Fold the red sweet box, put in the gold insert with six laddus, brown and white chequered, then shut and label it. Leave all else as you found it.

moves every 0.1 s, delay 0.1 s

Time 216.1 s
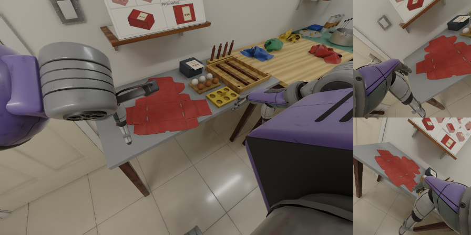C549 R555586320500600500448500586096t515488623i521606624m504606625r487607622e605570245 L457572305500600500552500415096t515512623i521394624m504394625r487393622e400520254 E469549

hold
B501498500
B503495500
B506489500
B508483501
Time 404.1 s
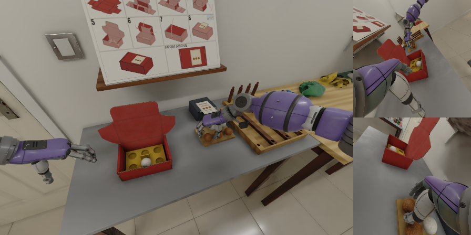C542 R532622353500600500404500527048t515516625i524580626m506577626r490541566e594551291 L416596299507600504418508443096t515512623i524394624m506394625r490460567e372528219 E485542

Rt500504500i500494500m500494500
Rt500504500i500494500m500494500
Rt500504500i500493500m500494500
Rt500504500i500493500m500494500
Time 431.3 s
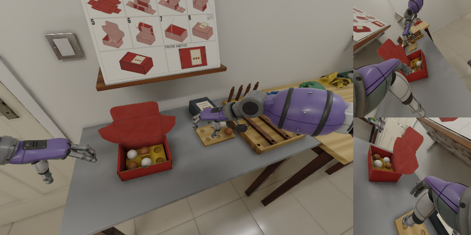C542 R527606347493599508415489551065t515507624i524587626m507587626r490540566e603543283 L416596299507600504418508443096t515512623i524394624m506394625r490460567e372528219 E485542

R544508522497500497500
R545508523497500497500
R544508522497500496500e496499506
R545508523497500496500
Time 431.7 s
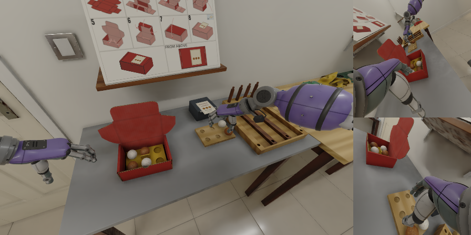C542 R547610356497600503414496551065t515507624i524587626m507587626r490540566e604543282 L416596299507600504418508443096t515512623i524394624m506394625r490460567e372527219 E485542

R535506518498500497500
R519504509
hold
hold
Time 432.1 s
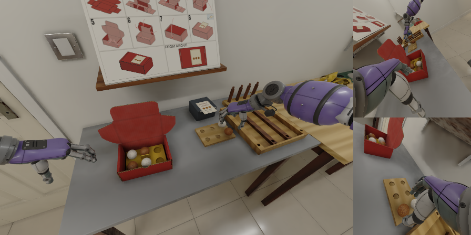C542 R559612362500600501414500551065t515507624i524587626m507587626r490540566e602544284 L416596299507600504418508443096t515512623i524394624m506394625r490460567e371527218 E485542

hold
hold
R500512501t500503500i500499500m500498500
R500523501t500505500i500496500m500495500
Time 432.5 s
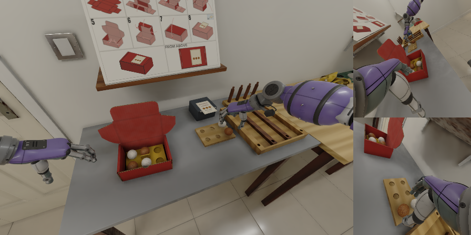C542 R559612362500600501414500551065t515507624i524587626m507587626r490540566e602544284 L416596299507600504418508443096t515512623i524394624m506394625r490460567e372528219 E485542

R500523500t500505500
R500517500t500505500i500496500m500495500
R500511500t500504500i500495500m500494500
R500506500t500504500i500495500m500494500
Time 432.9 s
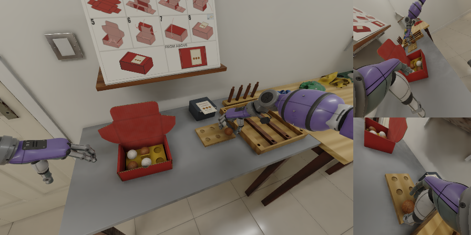C542 R559621362500600501414500551054t515513624i524582626m507581626r490540566e600548286 L416596299507600504418508443096t515512623i524394624m506394625r490460567e372527219 E485542

R500503500t500504500i500495500m500494500
Rt500504500i500495500m500494500
Rt500504500i500494500m500494500
Rt500504500i500494500m500494500
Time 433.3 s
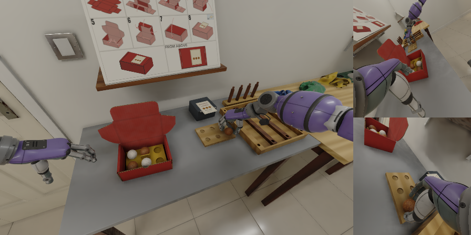C542 R559622362500600501414500551042t515517624i524576626m507573626r490540566e600548286 L416596299507600504418508443096t515512623i524394624m506394625r490460567e372527219 E485542

Rt500504500i500494500m500494500
Rt500499500i500494500m500494500
Ri500494500m500499500
Ri500494500m500500499
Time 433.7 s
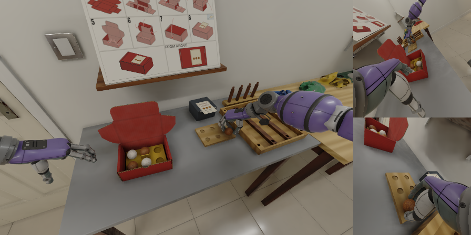C542 R559622362500600501414500551035t515518625i524568626m507568626r490540566e600548286 L416596299507600504418508443096t515512623i524394624m506394625r490460567e372527219 E485542

R500500500t500503500i500498500m500497499
Rt500508499i499497499m500495498r500500499
Rt500511498i499496498m500493498r500500497
Rm500495498
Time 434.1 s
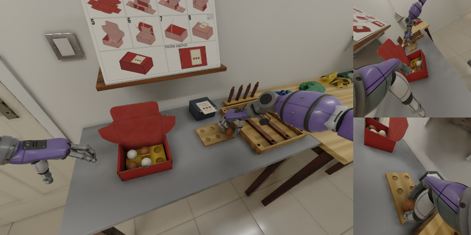C542 R559622362500600501414500551033t515518625i524566626m507567625r490540565e600548286 L416596299507600504418508443096t515512623i524394624m506394625r490460567e372527219 E485542

R499497500t501511499i499495499m499494499r500500497
R496479498r500500497
R492462493499500499500
R479464484498500498500t501511498i500495499m500494498r500500497
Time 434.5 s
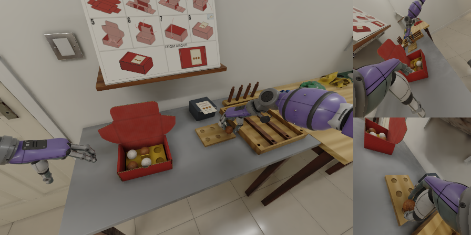C542 R557616361501600501414500551032t515519625i523566626m506566626r490540561e601547285 L416596299507600504418508443096t515512623i524394624m506394625r490460567e371528218 E485542

R467477475498500497500t500512497i500494498
R461484471498500497500t500513497m500493497r500501497e505488496
R460486470498500497500
R458487470498500497500r500501498
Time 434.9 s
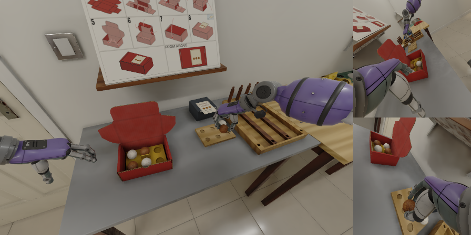C542 R544606351505600498414505551031t515519624i524565625m506565626r490541558e604541282 L416596299507600504418508443096t515512623i524394624m506394625r490460567e372528219 E485542

R458488469497499497500r500501498
R458489470497499497500
R457489472498500497500
R454494478498500497500e478501523
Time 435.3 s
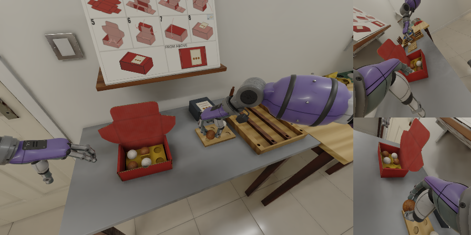C542 R526601337510599495414511550031t515519624i524565625m506565625r490542556e602540285 L416596299507600504418508443096t515512623i524394624m506394625r490460567e372528219 E485542

R451499482497500497500e471501528
R450501486497500497500e465503530
R449503488498499497500e460505530
R448504489498499497500e456506528
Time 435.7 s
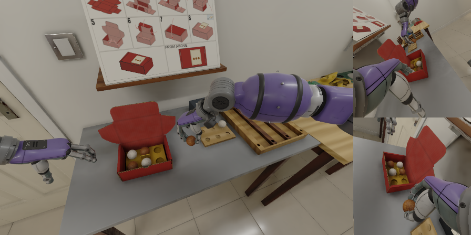C542 R504600330515598492415517550030t515519624i524565625m506565625r490542556e590540296 L416596299507600504418508443096t515512623i524394624m506394625r490460567e372527219 E485542

R449504490498500497500e453505525
R451508490498500497500
R455514490499500497500
R469528493499500498500
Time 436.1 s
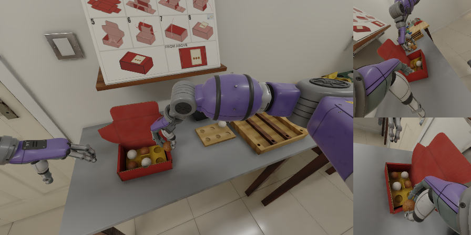C542 R483603325521597488416524549030t515519624i524565625m506565625r490542556e570543307 L416596299507600504418508443096t515512623i524394624m506394625r490460567e372527219 E485542

R486541496
R496537499
R500526500e497510498
R500515500
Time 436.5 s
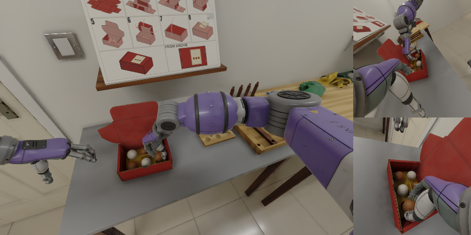C542 R476618324522597488416525548030t515519624i524565625m506565625r490542556e560551309 L416596299507600504418508443096t515512623i524394624m506394625r490460567e371527218 E485542

R500509500
R501505500
hold
hold
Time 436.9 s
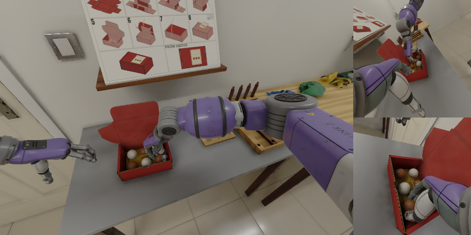C542 R477622324522597488416525549030t515519624i524565625m506565625r490542556e560553309 L416596299507600504418508443096t515512623i524394624m506394625r490460567e372527219 E485542

hold
Rt500506499i499497499m500497499
Rt499500500i500499500m500499500
Rt500499500i500501500m500501500
Rt500499500i500502500m500502500
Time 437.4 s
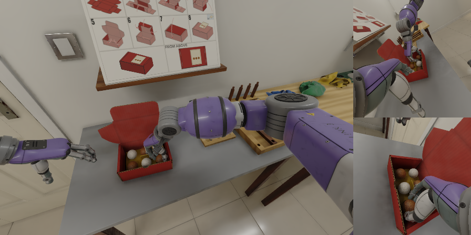C542 R477621324522597488416525548033t515518624i524565625m506566626r490542556e560553308 L416596299507600504418508443096t515512623i524394624m506394625r490460567e372527219 E485542

Rt500499500i500503500m500502500
Rt500498500i500503500m500503500
Rt500497500
Rt500499500
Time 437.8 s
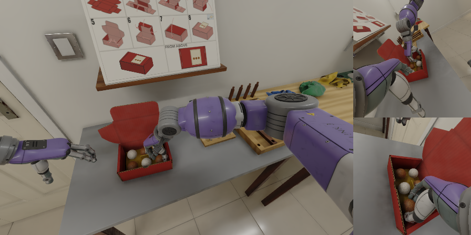C542 R477621324522597488416525549038t515516624i524569625m506569626r490542556e560553308 L416596299507600504418508443096t515512623i524394624m506394625r490460567e372527219 E485542

Rt500501500
Rt500503500
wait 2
R499496500
R498490501
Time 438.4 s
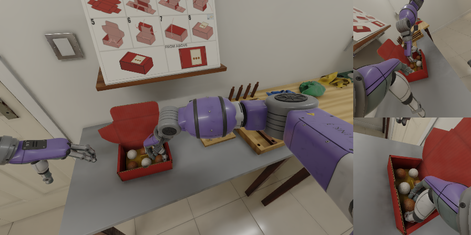C542 R477621324522597488416525549037t515518624i524569625m506570626r490542556e560553309 L416596299507600504418508443096t515512623i524394624m506394625r490460567e372527219 E485542

R496482503
R494476503t500501500i500503500m500503500r500499502
R495479502i500504500m500504500r500499505
R498490502t500502500r500498508
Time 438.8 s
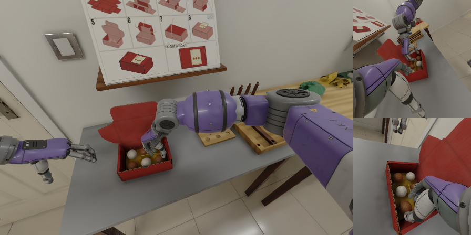C542 R475614325521597488416525548037t515518624i524570625m506570626r490542556e559549310 L416596299507600504418508443096t515512623i524394624m506394625r490460567e372527219 E485542

Rr500499506
Rr500500505
R500500500
R508493501501499500500t500495500i500506500m500505499
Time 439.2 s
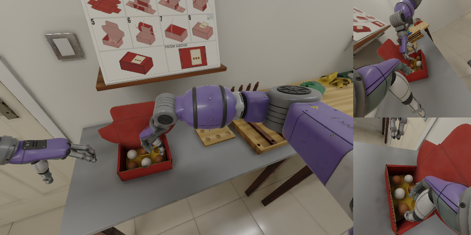C542 R474612325522597488416525548039t515520624i524573625m506574626r490540565e558548310 L416596299507600504418508443096t515512623i524394624m506394625r490460567e372527219 E485542

R521480502503498501500t500489500i499511500m500511499
R536477504504498503500t500488500i499512500m500512500
R548485506505498504500i500508500m500508500e551488483
R554493506505497504500e555490476
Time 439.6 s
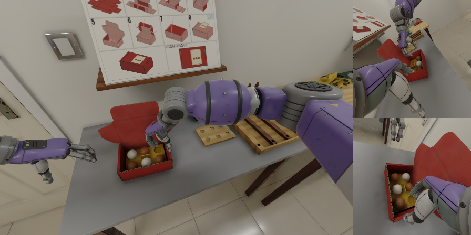C542 R483605326520598492415521548058t515511624i523583625m506583625r490541566e568545308 L416596299507600504418508443096t515512623i524394624m506394625r490460567e372528219 E485542

R555494506505497504500e554492470
R555495507506497504500e551493466
R554496508506497504500e547491463
R551498513505497504500
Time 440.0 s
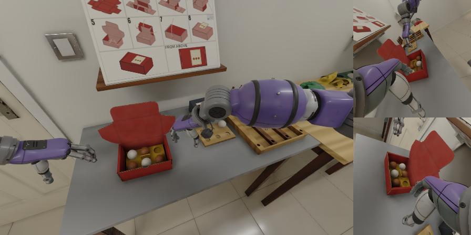C542 R506602330513599502412511545064t515507624i524587625m506587625r490541566e592541295 L416596299507600504418508443096t515512623i524394624m506394625r490460567e372528219 E485542

R547501523506497504500
R542507532506497504500
R537509539506497504500
R535510542506497504500
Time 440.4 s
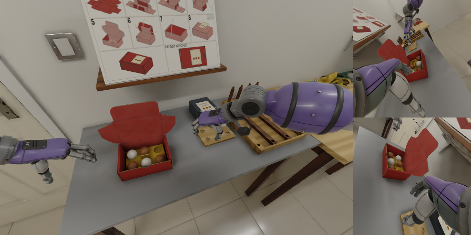C542 R527603339507599511409501542065t515507624i524587625m506587625r490541566e604539282 L416596299507600504418508443096t515512623i524394624m506394625r490460567e371528219 E485542

R533511542506497504500
R534511543506496504500
R533510542507496504500
R532510541507497504500
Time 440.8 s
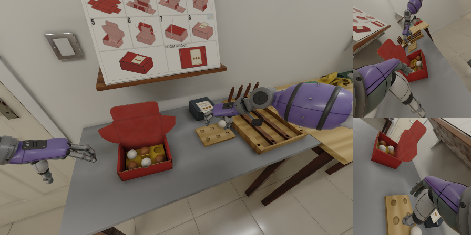C542 R541607358499598520407492537065t515507624i524587625m506587625r490541566e604542283 L416596299507600504418508443096t515512623i524394624m506394625r490460567e372528219 E485542

R533511542507497503500
R526509533505498502500
R512504515503499501500
hold
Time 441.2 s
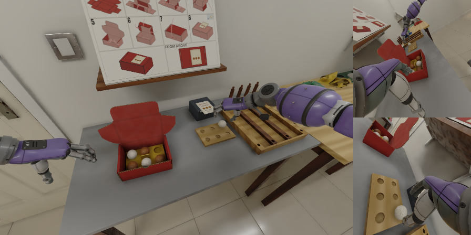C542 R554611374493596528407484532065t515507624i524587625m506587625r490541566e598549288 L416596299507600504418508443096t515512623i524394624m506394625r490460567e371527218 E485542

R500500500
hold
hold
hold
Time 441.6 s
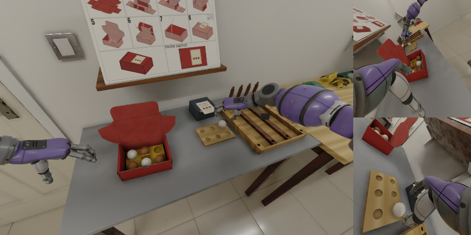C542 R555612376493595529407483531065t515507624i524587625m506587625r490541566e597549288 L416596299507600504418508443096t515512623i524394624m506394625r490460567e372527219 E485542

R500512499t500506500i500495500m500495500e497502502
R499523498e495507503
R499524499t500506500i500495500m500495500
R500518500t500504500i500495500m500495500
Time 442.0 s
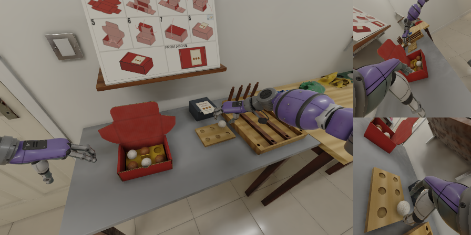C542 R555618375493595529406484531055t515512624i524582625m506582625r490541566e596551289 L416596299507600504418508443096t515512623i524394624m506394625r490460567e372527219 E485542

R500510500t500504500i500495500m500495500
R500506499t500504500i500495500m500495500
R500502500t500504500i500495500m500495500
Rt500504500i500495500m500495500
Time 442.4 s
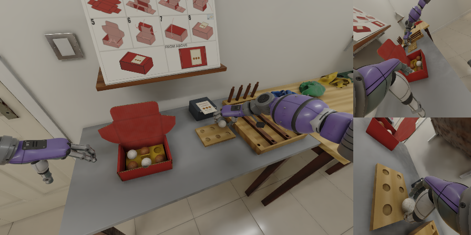C542 R555622375493595529407484531045t515516624i524577625m506577625r490541566e595554289 L416596299507600504418508443096t515512623i524394624m506394625r490460567e372527219 E485542

Rt500504500i500495500m500495500
Rt500504500i500495500m500495500
Rt500499500i500495500m500495500
Ri500497500m500495500
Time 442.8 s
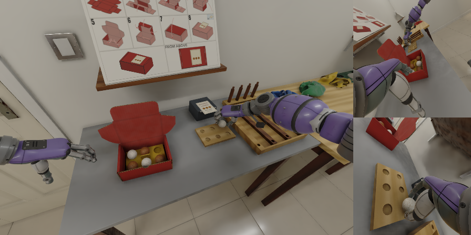C542 R555622375493595529407484531036t515519625i524571626m506570625r490541566e594554289 L416596299507600504418508443096t515512623i524394624m506394625r490460567e372527219 E485542

Ri499500500m500495500
Rt500503500i500498500m500500499
Rt500508499i500496499m500499499
Rt501511498i500495499m500498499r500500497
